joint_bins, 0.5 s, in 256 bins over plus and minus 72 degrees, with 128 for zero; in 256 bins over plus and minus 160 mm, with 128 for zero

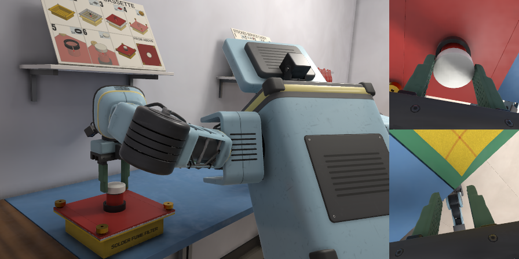R joints 132 51 -88 130 -80 94 -96, 397 -199 91, 0 -1 -100, -9 -100 1, 35. L joints 109 139 -63 135 110 -94 27, 162 522 135, 0 0 -100, 47 -88 0, 52. Torso joints 305. Base. Camera -659 612 410, 93 -34 -15, -34 -94 4

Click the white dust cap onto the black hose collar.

128 128 128 128 128 128 128 82 128 128 126 129 127 129 128 100 128 128 128 128
